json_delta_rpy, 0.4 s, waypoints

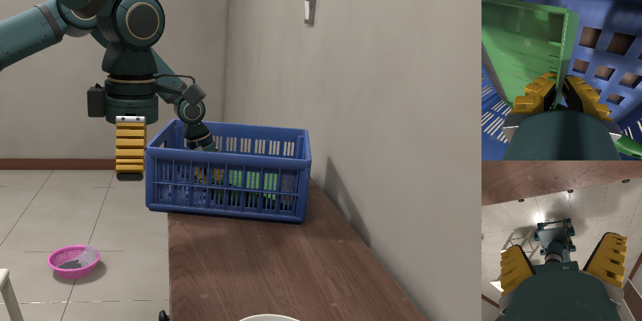R 481 -144 292, 0 0 -100, 0 -100 0, 87. L 653 398 65, 33 -1 -94, -91 25 -32, 2. Camera 520 -802 522, 16 93 -32, 99 -15 6

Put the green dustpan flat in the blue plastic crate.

{"right": {"position": {"x": -0.4, "y": -0.3, "z": 0.1}}, "left": {"position": {"x": 0.1, "y": 0.4, "z": -25.7}, "rotation": {"roll": 0.1, "pitch": -0.6, "yaw": 0.1}, "grip": 0.00}}
